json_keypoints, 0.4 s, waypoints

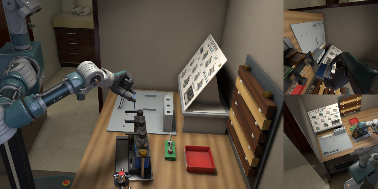R 504 -332 272, 76 -13 -63, 17 99 1, 30, tips 15 15 124, 15 76 125, 6 44 67, -10 41 60, -22 41 54. Base. Camera 357 -1204 750, 18 86 -47, 98 -19 2
{"arm": {"points": [412.5, -316.5, 348.1, 500.0, -356.1, 272.0, 508.5, -306.9, 272.5], "thumb": [15.2, 15.0, 124.4], "index": [15.3, 76.2, 125.1], "middle": [6.2, 43.7, 66.5], "ring": [-9.9, 41.1, 59.6], "little": [-21.8, 40.8, 54.0]}, "base": [0.0, 0.0, 0.000]}

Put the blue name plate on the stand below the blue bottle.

{"arm": {"points": [341.8, -421.6, 325.2, 431.1, -452.2, 249.1, 436.1, -417.3, 249.1], "thumb": [15.4, 19.9, 123.6], "index": [15.8, 70.3, 124.4], "middle": [6.2, 43.7, 66.4], "ring": [-10.0, 41.3, 59.6], "little": [-21.5, 40.6, 54.7]}, "base": [0.0, 0.1, 0.000]}
